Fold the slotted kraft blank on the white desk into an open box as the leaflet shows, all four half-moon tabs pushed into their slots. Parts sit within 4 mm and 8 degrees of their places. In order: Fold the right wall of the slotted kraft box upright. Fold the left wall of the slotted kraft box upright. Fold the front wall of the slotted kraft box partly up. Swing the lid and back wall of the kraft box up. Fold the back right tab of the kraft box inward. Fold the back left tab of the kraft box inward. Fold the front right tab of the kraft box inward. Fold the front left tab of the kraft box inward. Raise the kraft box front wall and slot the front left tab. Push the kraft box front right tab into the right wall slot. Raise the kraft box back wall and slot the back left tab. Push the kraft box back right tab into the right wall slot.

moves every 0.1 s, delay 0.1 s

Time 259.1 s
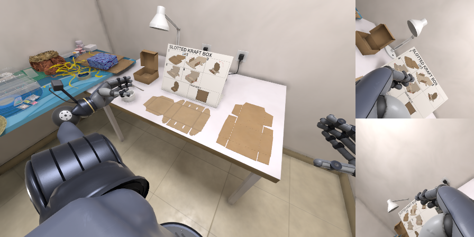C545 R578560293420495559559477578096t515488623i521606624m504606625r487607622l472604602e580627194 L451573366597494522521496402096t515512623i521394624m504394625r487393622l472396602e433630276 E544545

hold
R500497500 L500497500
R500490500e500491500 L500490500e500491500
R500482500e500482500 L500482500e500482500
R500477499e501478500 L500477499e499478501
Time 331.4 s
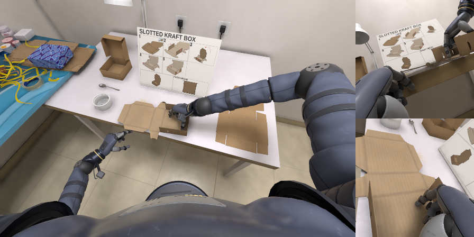C558 R497653341482597485435500576056t516497624i515593626m507544571r490540563l479539557e589563317 L436668323562563547476572435048t515497624i515410625m506457574r490460566l479461560e413624217 E495558

Rt499513501i500490501m500500497l501501498
Rt500511501i500493501m500500497r500500497l500500498
Rt500509501i500494501m500500497r500500497l500500498 L500501502
R502510499499500500500t500508501i500496500m500500497r500501497l500500498
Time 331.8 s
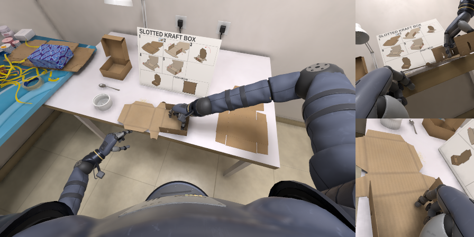C558 R497653341482597485435499576056t516497624i515593626m507544568r490540560l479540554e589563317 L436668323562563547476572435048t515497624i515410625m506457574r490460566l479461560e413624217 E495558

Rr500501499l500501499
Rr500502499
Rt499507501i500497501r499501500
Rt499505501i500499501m500500502r500500501l500500501 L499499501
Ri500499500m500500503r500499503l500500502 L499491500e494496494
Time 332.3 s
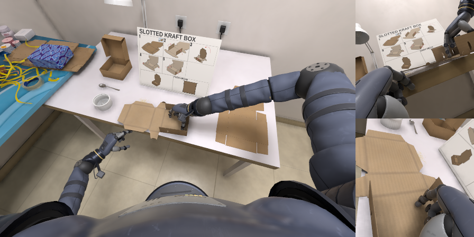C558 R497653341482597485435500576056t516497624i515593626m507544565r490542558l479541553e589563317 L436668323562563547476572435048t515497624i515410625m506457574r490460566l479461560e413624218 E495558

Ri500498500m500500504 L498480498499499500500e490493488
Rt499510501i500494500m500500502 L503472498497502497500e484490489
Rt499511501i500493501m500500498r500501498l501500499 L510468499494507494500
Rt499509501i500495501l500500498 L518465499491510494500
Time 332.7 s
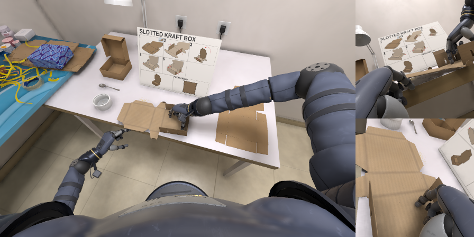C558 R497653341481597485435500576056t516497624i515592626m507544569r490541561l478541555e589563317 L436660322563563545477571434048t515497624i515410625m506457574r490460566l479461560e409621214 E495558

Rt499508501i500496501 L525463498488512495500
L533466497486511497500
Rt499510501i500494501 L538473498484509501500e462477519
Rt499512501i500492501m500501499r500500499l501501499 L538489501484506504500e466479527
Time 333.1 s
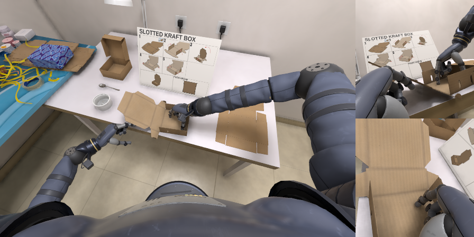C558 R497653341481597485435500576056t516497624i515593626m507544566r490542559l478541553e589563317 L447645320573564523470561427048t515497624i515410625m506457574r490460566l479461560e395614217 E495558

Rt499513501i500490500m500501498r499501498 L533506505485502506500e476484533
Rt499515501i500489500m500501498l500501499 L527518508487500507500
Rm500500498l500500499 L522522510488499508500
Rt499512501i500493501l500500499 L520513511488496507500e500501526
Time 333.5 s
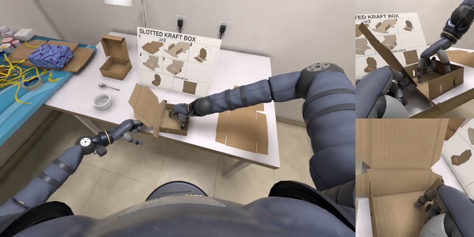C558 R497653341481597485435500576055t516497624i515591626m507545564r490543557l478542552e589563317 L462646320568573504462540417048t515497624i515410625m506457574r490460566l479461560e384607230 E495558

Rt499508501i500497501 L519498512489492505500e509508516
Rt499506500i500499500m500500501l501500501 L515492511491491504500i500499499
Rt499504500i500501500m500500502r500499502l501499502 L506494508
Rt499503500m500499504r500499503l501499503
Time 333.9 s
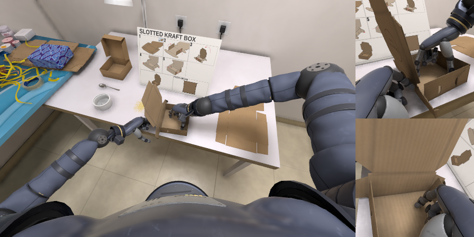C558 R497653341481597485435499576053t516499625i515591626m507545563r489543557l478542551e589563317 L470647324562579498467523409048t515497624i515411625m506457574r490460566l479461560e387609238 E495558

Rt499502501i500501500m500499504r500499504l500499503 L500501501i500498500
Ri500502500m500499504l500499503
Rt499502500m500500503r500499503
Rt499501500i500503500m500500503l501499502
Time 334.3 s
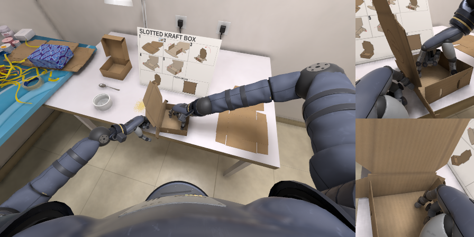C558 R497653341481597485435500576053t516499625i515590626m507543568r490541561l478540555e589563317 L470647325561579498468522408048t515497624i515410625m506457574r490460566l479461560e387609238 E495558

Rr500499502 L502501505498497498500
Rm500500502r500500502l501500502 L506502511497492494500
Ri500503499 L508502514496490492500
L508502514496489492500
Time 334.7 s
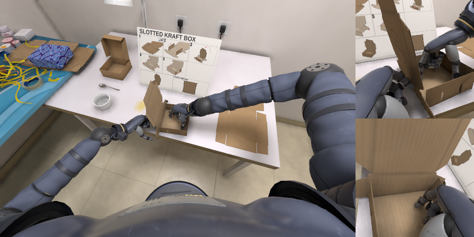C558 R497653341481597485435499576053t516499624i515590626m507543571r490540564l479539557e589563317 L471647327565576500474522406048t515497624i514410625m506457574r490460566l479461560e390612238 E495558

Rm500500501 L507501510497489494500i501499501
L506501503499490496500
Rt499501500 L505501499500490497500
Rr500499501 L505501499500489497500i501500500
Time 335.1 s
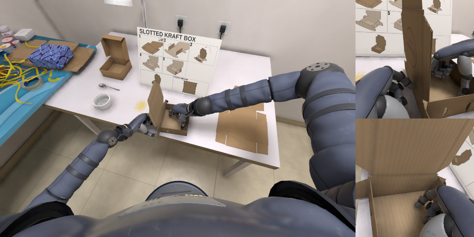C558 R497653341481597484435500576053t516499624i515591626m507543573r490541564l479539558e589563317 L474647330571570508492519402049t515497624i515409625m506457574r490460566l479461560e398618234 E495558

L506501499500488497500
L508501499500486497500
L508501501500487498500
L508501503500491499500t501500499
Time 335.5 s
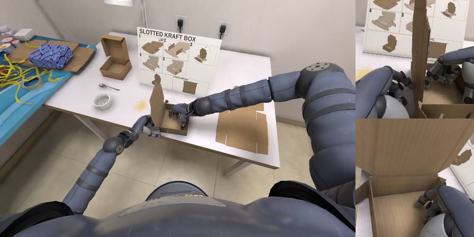C558 R497653341482597485435500576053t516499624i515591626m507543573r490540565l479539558e589563317 L477647330572566521511519402049t514497624i515409625m506457574r490460566l479461560e413625223 E495558

L506501506500494499500i500500499
L504501508500496499500t501499499
L503501509500497500500t501499500i500500499
L503501510
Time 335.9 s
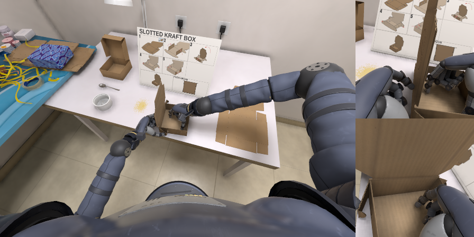C558 R497653341482597484435500576053t516499624i515591626m507543573r490540565l479539558e588563317 L479647332570565528521519404049t515497623i515410625m506457574r490460566l479461560e424628220 E495558

L502501508t501499501
Li501500501
hold
hold
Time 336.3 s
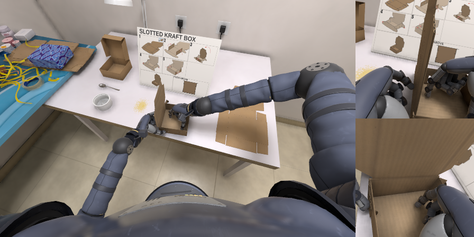C558 R497653341482597485435500576053t516499624i515591626m507543573r490540565l479539558e589563317 L480647335570565530523519404050t515498624i515410625m506457574r490460566l479461560e427629222 E495558

L490501499500507501500t500500501i500498501
L480501498500514502500
L477501504500517503500
L481501514499517504500t500501500
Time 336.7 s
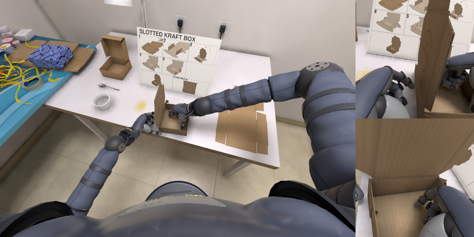C558 R497653341482597484435500576053t516499624i516591626m507543573r490540565l479539558e588563317 L475647334572567520509520402051t515498625i515408626m506457574r490460566l479461560e413625226 E495558

L490501530499514504500
Ri500503500 L498500542498511502500
L503500538492507499500
L504500527486503497500
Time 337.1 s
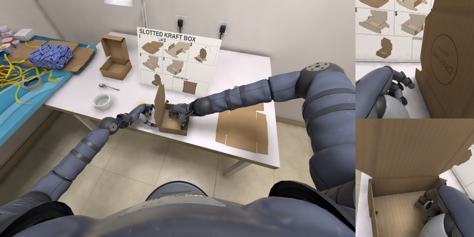C558 R497653340482597484435500576053t516499624i515591626m507543573r490540565l479539558e588563317 L471647346572570504490517402052t515499625i515408626m506457574r490459566l479461560e397616247 E495558

L505501521484501496500
L504502520484500496500
L504502521483501496500
L505501520484501496500
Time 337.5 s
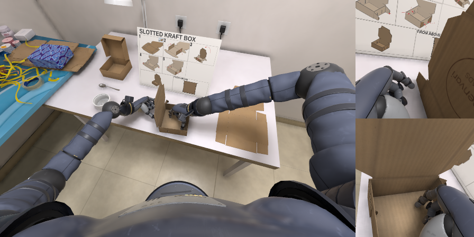C558 R497653341481597485435500576053t516499624i515591626m507543573r490540565l479539558e589563317 L474647355576564486488494401052t515499625i515408626m506457574r490459566l479461560e401614263 E495558

L509501514491503498500
L512501507497505499500
L510501504499507499500
L507501503500509499500
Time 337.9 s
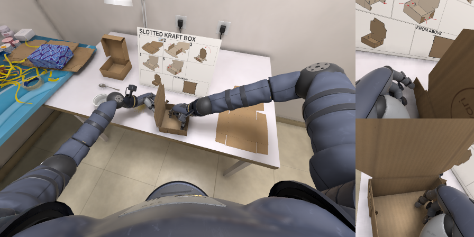C558 R497653341481597485435500576053t516499624i515591626m507543573r490540565l479539558e589563317 L478647359577559474481482403052t515499625i515408626m506457574r490459566l479461560e407612273 E495558

L505501502500510499500
L505501502499510499500
L506502501499512499500
L507502500499514499500i500500499
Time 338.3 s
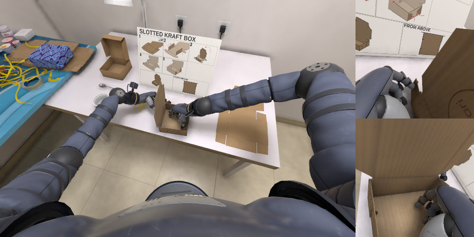C558 R497653341481597485435500576053t516499624i515591626m507543573r490540565l479539558e589563317 L480647359573557462466482408052t515499625i515408626m506457574r490459566l479461560e411610279 E495558

L507501498499511499500
L506500496500508499500
L503501494500505500500
L502501493500503500500
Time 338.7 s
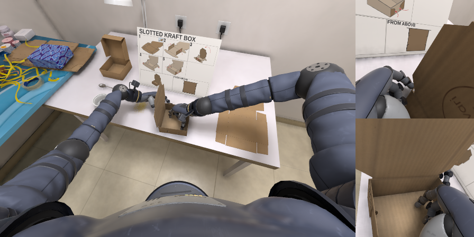C558 R497653340481597485435500576053t516499624i515591626m507543573r490540565l479539558e589563317 L483647357567556452452483414052t515499625i515407625m506457574r490459566l479461560e416608284 E495558

L500501492500502500500
L500501493i500501501
L500502496t501500499
L500502498
